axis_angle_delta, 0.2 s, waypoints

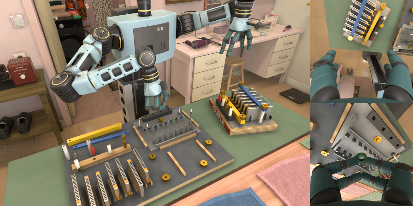R 403 -150 123, 21 11 -97, -56 83 -3, 11, tips 19 -13 109, 19 14 109, -19 6 108, -19 -6 108. L 407 246 292, 0 0 -100, 0 -100 0, 112, tips 19 66 131, 19 -66 131, -19 -66 131, -19 66 131. Base. Camera 964 -511 607, -71 43 -56, 53 85 -3

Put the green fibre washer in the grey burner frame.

right position: -2.3 3.3 -2.2; rotation: 0.11 -0.11 -0.99 20.8; gripper: 0.0; thumb: 0.0 0.4 -0.2; index: 0.0 -0.7 -0.5; middle: 0.0 -0.5 -0.3; ring: 0.0 0.5 -0.3
left position: 0.0 0.0 0.0; rotation: -0.53 -0.85 0.03 0.1
base: 0.0 0.0 0.0
